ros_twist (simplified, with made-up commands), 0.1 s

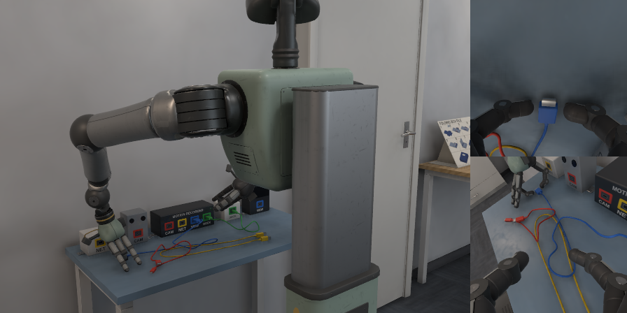R 510 -105 921, 27 78 -57, 84 -48 -26, 46, tips 0 -32 145, 23 103 129, 0 31 147, -23 102 129. L 611 221 781, -3 -26 -96, 100 0 -3, 30, tips 0 25 128, 23 -103 128, 0 -23 130, -23 -101 131. Base. Camera -818 795 1423, 79 -58 -20, -59 -80 -1

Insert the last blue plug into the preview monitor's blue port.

right_twist: {linear: {x: 0.000, y: 0.000, z: 0.000}, angular: {x: 0.00, y: 0.00, z: 0.00}}
right_gripper: {position: 0.046}
right_thumb: {thumb_x: 0.000, thumb_y: 0.000, thumb_z: 0.000}
right_index: {index_x: 0.000, index_y: 0.000, index_z: 0.000}
right_middle: {middle_x: 0.000, middle_y: 0.000, middle_z: 0.000}
right_ring: {ring_x: 0.000, ring_y: 0.000, ring_z: 0.000}
left_twist: {linear: {x: 0.000, y: 0.000, z: 0.000}, angular: {x: 0.00, y: 0.00, z: 0.00}}
left_gripper: {position: 0.021}
left_thumb: {thumb_x: 0.000, thumb_y: 0.000, thumb_z: 0.000}
left_index: {index_x: 0.000, index_y: 0.000, index_z: 0.000}
left_middle: {middle_x: 0.000, middle_y: 0.000, middle_z: 0.000}
left_ring: {ring_x: 0.000, ring_y: 0.000, ring_z: 0.000}
cmd_vel: {linear: {x: 0.000, y: 0.000}, angular: {z: 0.00}}
